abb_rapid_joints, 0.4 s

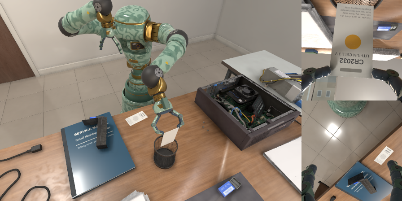R joints 113 10 -66 93 106 -115 -1, 357 32 261, 0 0 -100, 0 100 0, 83, tips 0 -50 96, 0 49 97. L joints 120 35 -123 50 70 -60 -21, 636 382 195, 54 54 -64, -71 71 0, 44, tips 0 27 85, 0 -27 85. Torso joints 233. Camera 924 422 589, -68 -25 -69, -34 94 0
T_ROB_R: MoveAbsJ [113.2,10.3,-66.0,92.6,106.0,-115.0,-1.4], vmax, fine, tool0;
T_ROB_R: g_MoveTo 83.2;
T_ROB_R: Set_thumb [0.0,-49.5,96.4];
T_ROB_R: Set_index [0.0,49.0,96.9];
T_ROB_L: MoveAbsJ [120.0,34.7,-123.3,49.8,70.4,-59.8,-20.8], vmax, fine, tool0;
T_ROB_L: g_MoveTo 43.9;
T_ROB_L: Set_thumb [0.0,27.3,84.7];
T_ROB_L: Set_index [0.0,-27.5,84.9];
Set_torso [233.5];

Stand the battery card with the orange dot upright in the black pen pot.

T_ROB_L: MoveAbsJ [114.4,35.6,-123.4,51.5,66.8,-56.1,-15.0], vmax, fine, tool0;
T_ROB_L: g_MoveTo 29.2;
T_ROB_L: Set_thumb [0.0,22.4,83.6];
T_ROB_L: Set_index [0.0,-19.8,83.0];
